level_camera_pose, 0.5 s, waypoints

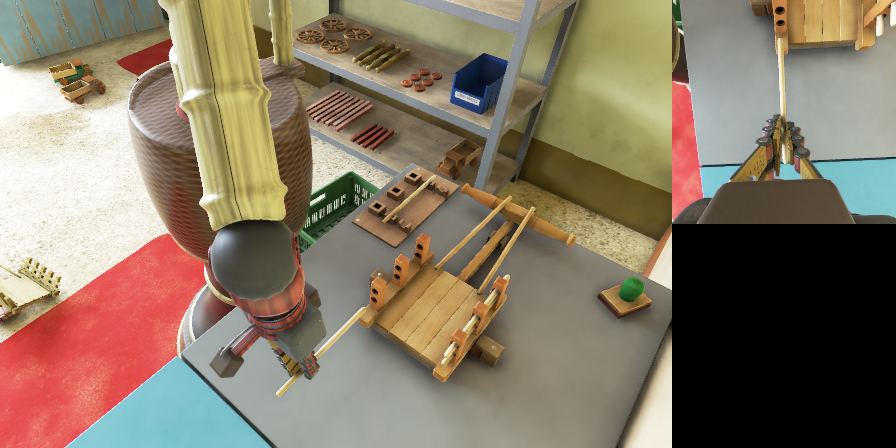R -42 614 334, 12 98 13, 75 0 -66, 6. Base. Camera 689, 0 71 71, 100 0 0
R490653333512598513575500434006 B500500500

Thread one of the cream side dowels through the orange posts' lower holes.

R491653335512598513575500434000
